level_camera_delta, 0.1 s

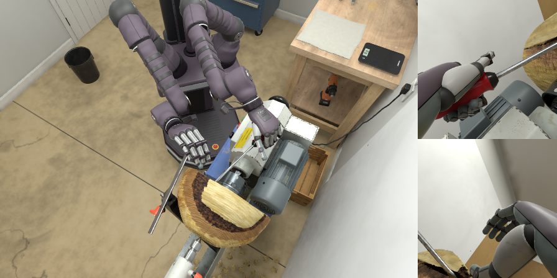R -43 751 331, 44 26 -86, 28 -95 -14, 58, tips 15 5 140, 21 79 140, 4 78 140, -12 79 136, -27 82 120. L 160 851 421, 14 93 -33, -59 34 73, 0, tips 72 -110 88, 21 -30 75, 5 -30 72, -11 -30 69, -27 -37 75. Camera 2053, -3 88 48, 100 3 0

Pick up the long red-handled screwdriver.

R500500500500500500501t500500499i500500500m500500500r500501500l500500500 L506478498509503490500t499500501i501500496m500499495r500500496l500499499
